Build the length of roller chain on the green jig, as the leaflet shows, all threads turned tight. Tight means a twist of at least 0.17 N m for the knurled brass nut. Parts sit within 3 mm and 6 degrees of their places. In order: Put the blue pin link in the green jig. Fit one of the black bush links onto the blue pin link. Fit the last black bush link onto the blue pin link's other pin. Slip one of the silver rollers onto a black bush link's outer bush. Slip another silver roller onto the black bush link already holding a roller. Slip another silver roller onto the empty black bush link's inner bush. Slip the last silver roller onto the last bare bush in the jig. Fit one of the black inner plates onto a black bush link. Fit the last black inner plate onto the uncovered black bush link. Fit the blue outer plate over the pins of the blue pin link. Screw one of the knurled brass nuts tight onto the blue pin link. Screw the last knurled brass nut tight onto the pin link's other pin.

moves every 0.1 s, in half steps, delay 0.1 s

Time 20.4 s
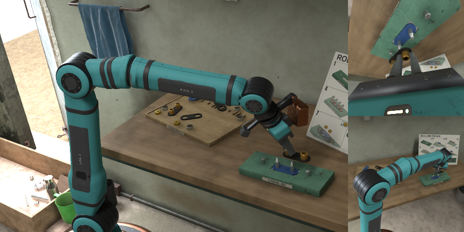C527 R557714579538592512471500596020

hold
R498498499500500500500
hold
hold
hold
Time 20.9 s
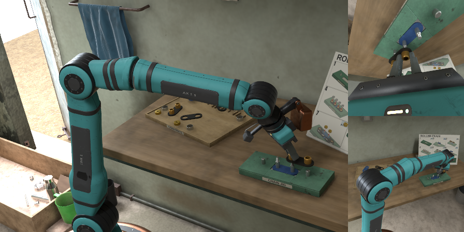C527 R558715576538592512471500596020

hold
hold
R496496501
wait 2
R498498501
R498500501
R498508501500502500500
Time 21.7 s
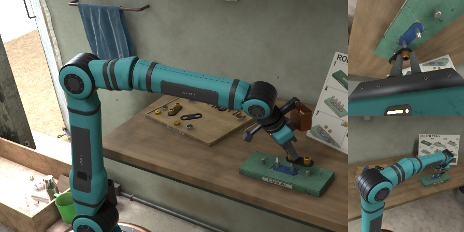C527 R557715576538592512471500596020

R498514501
R498522501
R498524501
R498520501
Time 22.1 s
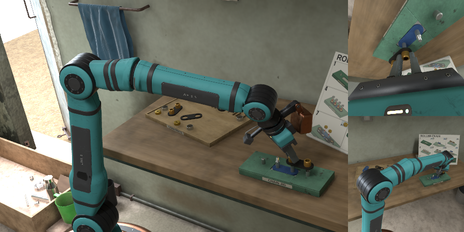C527 R557718577538592512472500596020

R498514499
R498514499
R496516499
R498518501
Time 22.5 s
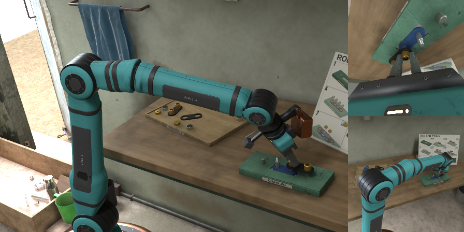C527 R558721577538592511472500596020

R498518501
R498516501
R496514499
hold
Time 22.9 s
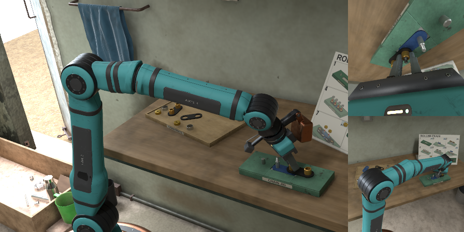C527 R558725577538592511472500596020

hold
hold
hold
R498498501500500500511
hold
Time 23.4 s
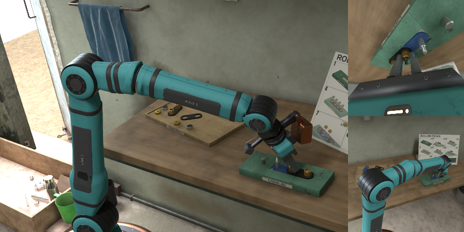C527 R557726576539592511472500596020

hold
hold
R498492499
R498484499
R498466499
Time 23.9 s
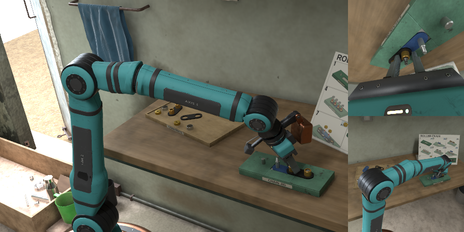C527 R558726577538592511472500596031

R498448501
R490436512
R478436527500496500500
R460446551500492500500
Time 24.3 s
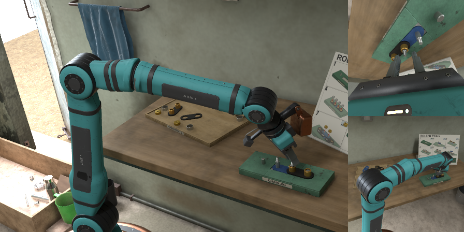C527 R557719577538592511472500596031

R442462575500488500500
R426474596500484500500
R418484608500484500500
R413488611500482500500
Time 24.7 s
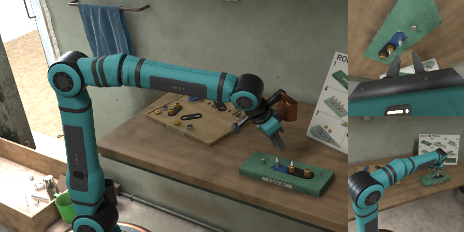C527 R548713590538592514465500594031

R414492612500482500500
R412494613500482500500
R413494612501482503500
R413496614501482503500
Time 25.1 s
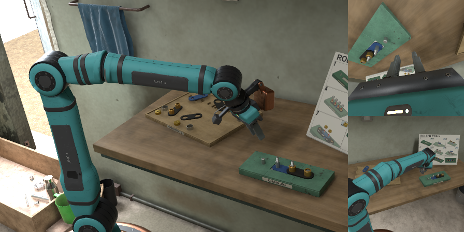C527 R534712608536592517456501590031

R414498613501482503500
R413500612500482500500
R412500613500482500500
R413502613502482501500
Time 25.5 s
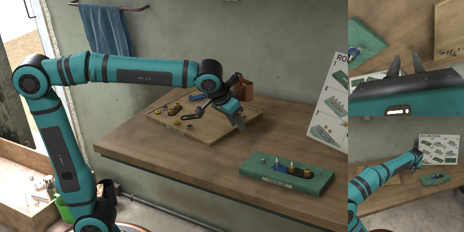C527 R520712627534592520447501585031

R413504613502482501500
R414506613502482501500
R413508612502482501500
R413510612502482501500
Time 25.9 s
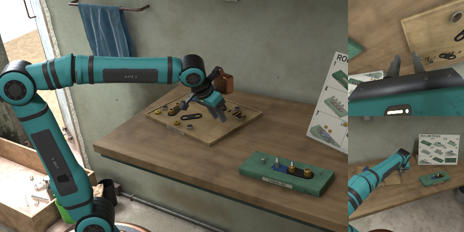C527 R506713645531592523439501579031

R413512613502482501500
R415512611502482501500
R415514612502482501500
R415516612501482501500
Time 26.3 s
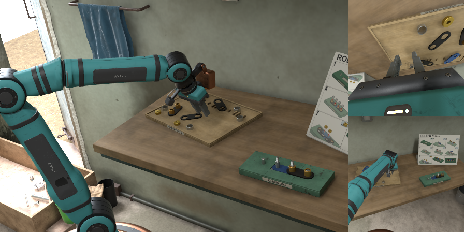C527 R492715664528592526431500573031

R416518613501482501500
R416520614501482501500
R415520612500482500500
R416520610500482500500
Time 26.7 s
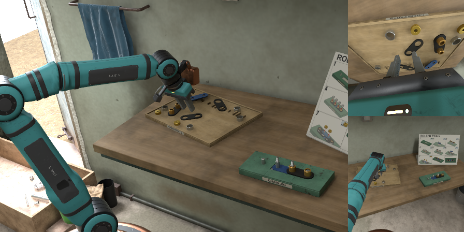C527 R479718682525592528424501565031

R419522605501482502500
R429520593501484502500
R446516571501488502500
R464508546503492500500
